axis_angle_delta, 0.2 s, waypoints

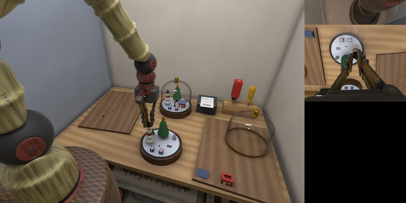R 405 -187 174, -1 0 -100, 2 100 0, 13. Base. Camera -164 -379 668, 81 24 -54, 27 -96 -3

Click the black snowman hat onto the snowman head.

position: 0.1 0.0 -1.3; rotation: -0.78 -0.62 0.07 0.1; gripper: 0.4
base: 0.0 0.0 0.0
